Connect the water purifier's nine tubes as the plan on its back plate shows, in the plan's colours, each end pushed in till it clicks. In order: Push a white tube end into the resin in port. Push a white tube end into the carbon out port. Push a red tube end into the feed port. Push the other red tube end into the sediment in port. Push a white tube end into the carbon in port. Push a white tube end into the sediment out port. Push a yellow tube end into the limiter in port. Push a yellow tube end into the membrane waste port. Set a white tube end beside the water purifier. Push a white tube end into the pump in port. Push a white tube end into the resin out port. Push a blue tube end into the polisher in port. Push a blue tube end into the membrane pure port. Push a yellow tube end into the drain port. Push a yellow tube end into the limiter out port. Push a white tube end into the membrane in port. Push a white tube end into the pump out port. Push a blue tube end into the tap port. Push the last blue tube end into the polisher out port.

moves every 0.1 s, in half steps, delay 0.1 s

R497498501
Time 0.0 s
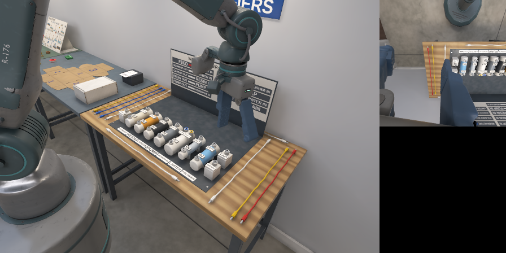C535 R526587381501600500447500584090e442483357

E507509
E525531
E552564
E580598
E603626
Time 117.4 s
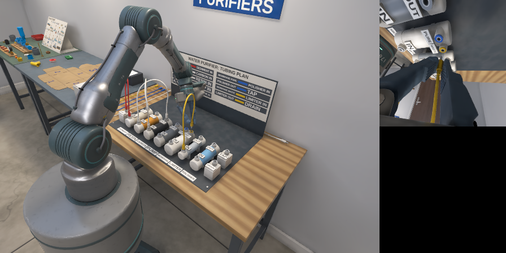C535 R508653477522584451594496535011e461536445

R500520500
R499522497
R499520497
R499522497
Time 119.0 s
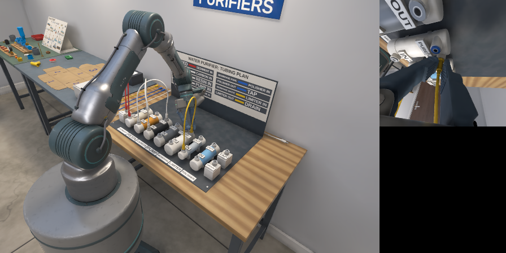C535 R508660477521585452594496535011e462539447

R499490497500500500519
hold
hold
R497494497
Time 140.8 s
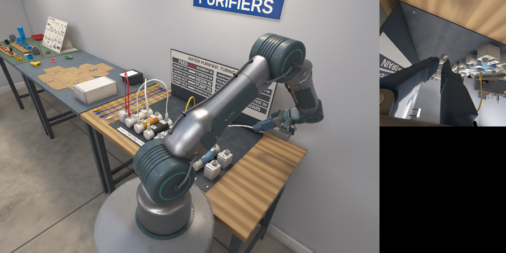C535 R581651464442567546439501421009e557546396

R519580482
R516572485
R511564489
R510556490
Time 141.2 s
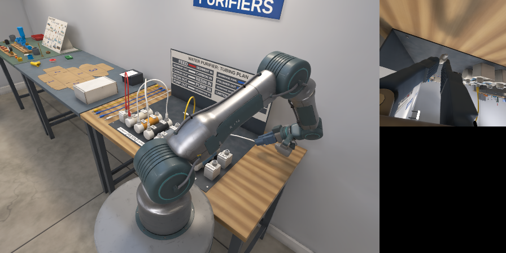C535 R585667461442567546438501421009e564557397

R505546493
R503538495
R503524498
R502514499
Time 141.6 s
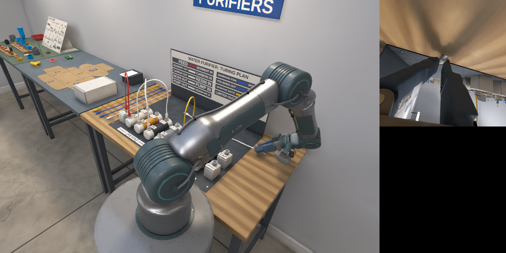C535 R587676460442567546438501421009e567563398

R499506498
R496502498500500500520
hold
R497498500
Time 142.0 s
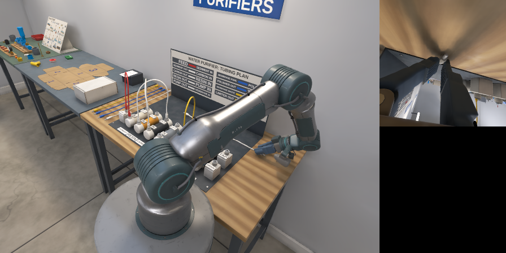C535 R586677460442567546438501421015e567564398

hold
hold
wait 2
R499496498
R499490498
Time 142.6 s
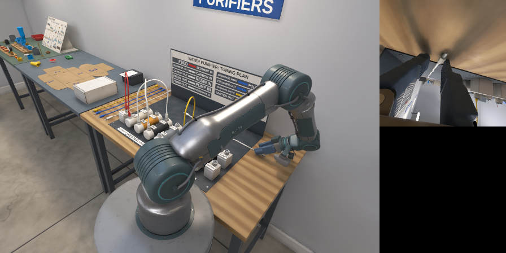C535 R586677460442567546438501421029e567564398

R498478501
R497464505501504502500
R488444520504516502500
R480428536508530507500
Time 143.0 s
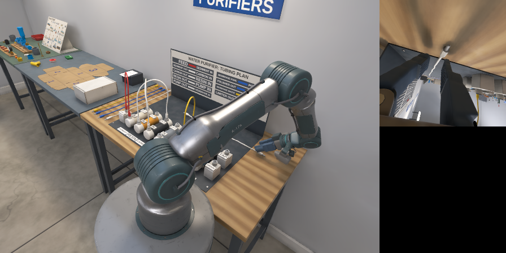C535 R586671462444566550435501424029e565558397

R472420553509548511500
R471426565508562517500
R473434563507570519500
R478446560506570520500
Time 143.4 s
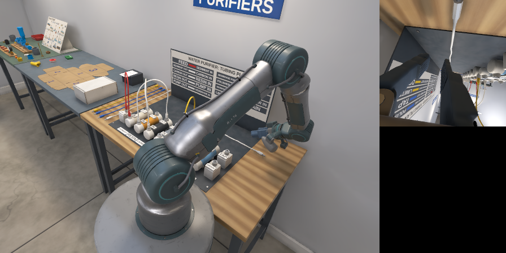C535 R580656474462558573410496456029e555543396

R481456553505568522500
R483462553505566525500
R483468552504566525500
R480472553505564524500
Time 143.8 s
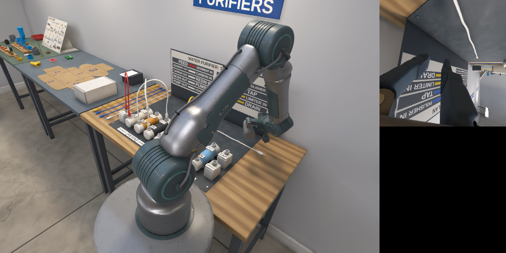C535 R577648486492551585402481502029e543533399

R478478552506560526500
R476482552505558525500
R474488547505558526500
R470490543503556525500
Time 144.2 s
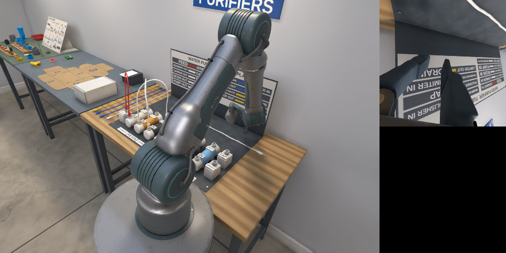C535 R571645498522550584419461544029e530529406

R464500537499554529500
R459506535498554532500
R452512533495550535500
R445516532489544538500
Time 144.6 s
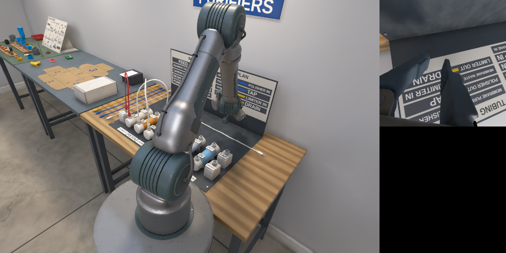C535 R563647505536557573447448567029e517528413

R441518533486534541500
R440514532485524542500
R443510529485516542500
R445504528486512540500
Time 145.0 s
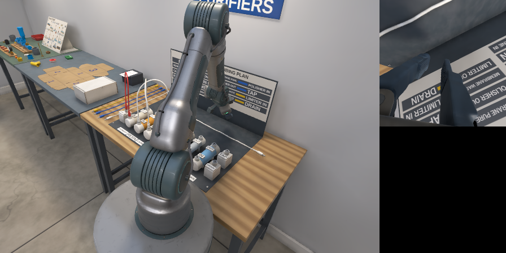C535 R551650512530574560477445580029e510528417

R448502525488508538500
R446498526488504540500
R440496528489502545500
R433496530489504550500
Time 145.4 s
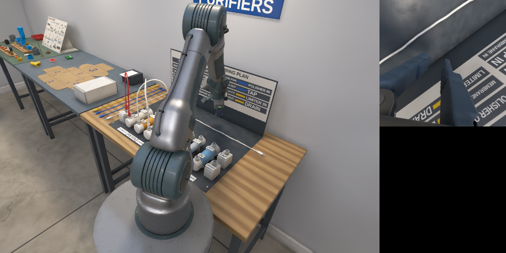C535 R540651518509585552497448586029e510530419

R421502532493506557500
R412504535495508564500
R407508541499514570500
R407510549501518572500
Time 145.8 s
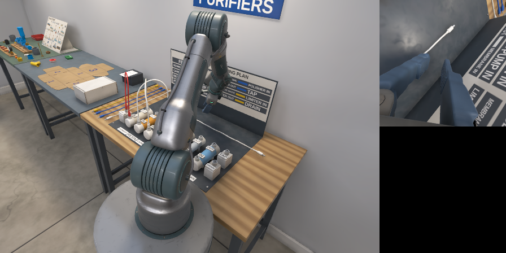C535 R522652525475584548524457587029e513537425

R413514556506524572500
R424518561509528569500
R445528558511528560500
R461536551510524549500
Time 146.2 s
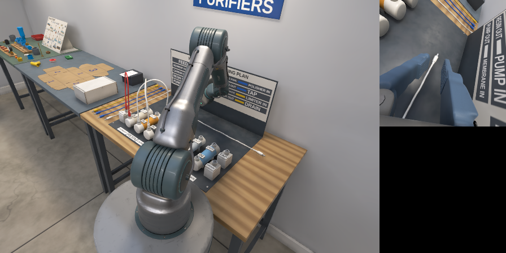C535 R505658539447560560559474577029e515550434

R477546536508518532500
R487548519506510517500
R494540508
R496526501502502502500
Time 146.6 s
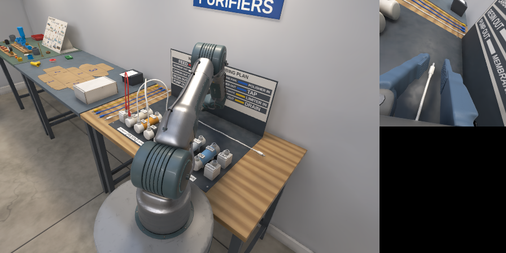C535 R503666543445552565566480573029e517562440

R498512498
R499504496
R502500498
hold
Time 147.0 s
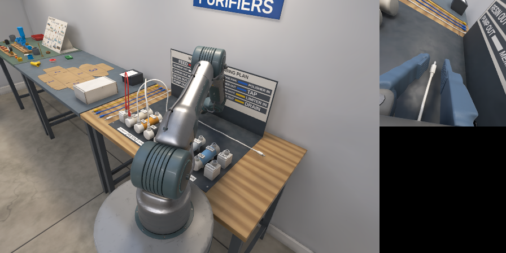C535 R503668544445552565566479572029e517564441

R500498498
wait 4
R501496496
hold
hold
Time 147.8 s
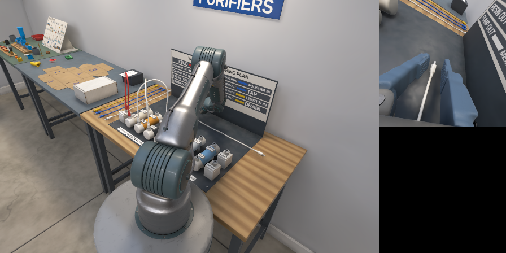C535 R503668544445552565566479572029e517564441

hold
R498498498
R496502499500500500494
R490510499500498500500
R488518500500498500492
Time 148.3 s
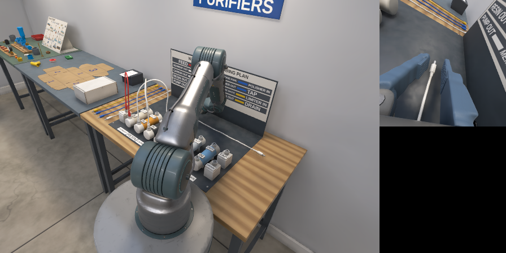C535 R502669544445552565566479572029e517565441

R488524502500498500500
R494526499
R498524498
R500518498
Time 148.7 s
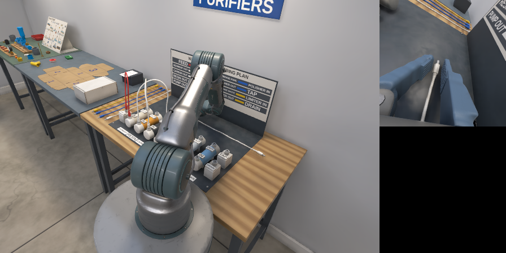C535 R500675544444552564565480573021e517569443

R500510496
R500512496
R500512498500500498479
hold
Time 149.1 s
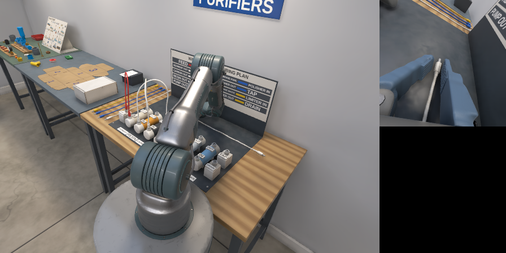C535 R501675544443551565565480573021e517570443

hold
hold
hold
hold
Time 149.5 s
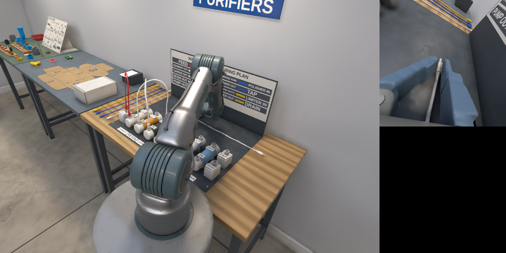C535 R500676544443552564565480573011e517571443

hold
hold
R502506500
R502502500
R502492500
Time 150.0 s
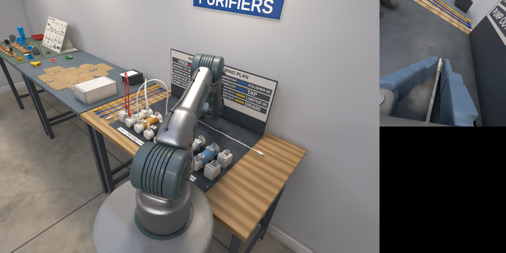C535 R500676544443552564565480573011e517570443

R500478500500500498500
R493452493502492496500
R486428482501484492500
R475410467498470484500
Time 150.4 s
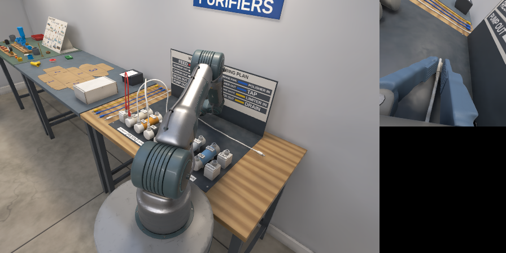C535 R499668543442553562561477576011e516564441

R469404453496456476500
R470408439494448467500
R478416427490444459500
R488426419485444454500
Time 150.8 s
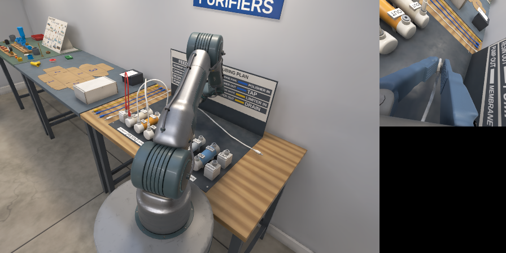C535 R494650532439569540527471592011e511547434

R497432416484444450500
R499438418483446447500
R500442419482448443500
R496440422481452440500
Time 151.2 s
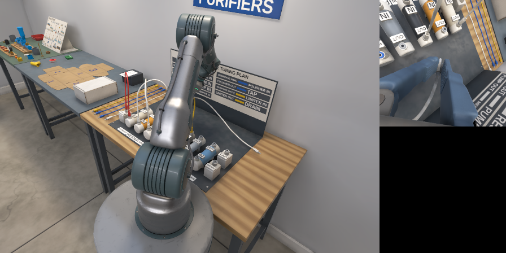C535 R493638516459590511481480596011e501534426

R495436424482454437500
R493432425483458436500
R489432425485464436500
R480436423493474438500
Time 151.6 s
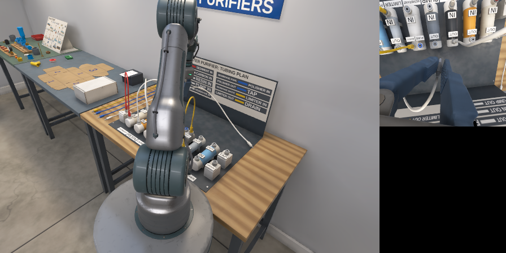C535 R491625501500600494451506587011e488524416

R473446422504482442500
R465466425516490450500
R457490429525498459500
R447524437532508469500
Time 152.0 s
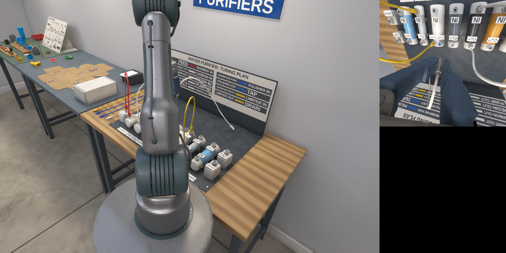C535 R484618486536593504449516585011e476513400

R438554441533514479500
R436578445531518487500
R440586449528518493500
R454586457521514497500
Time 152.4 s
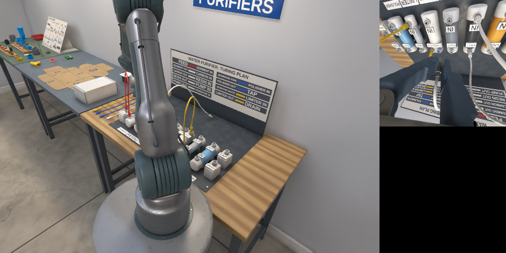C535 R472633475548586519460502592011e467513397

R467578464515510500500
R481566477508506501500
R492552488504504501500
R498536495
